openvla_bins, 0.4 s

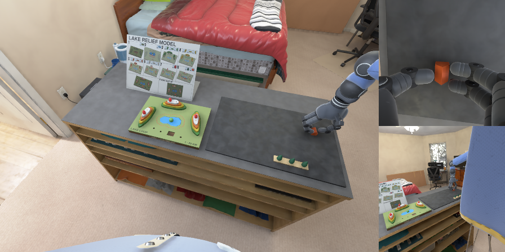R 606 23 865, 0 63 78, -98 -15 12, 23, tips 0 -24 159, 15 22 160, -15 22 160. Base. Camera 718, -1 -63 -78

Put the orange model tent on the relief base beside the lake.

128 129 129 128 128 128 34 128 132 128 128 126 128 128 126 128 128 128 128
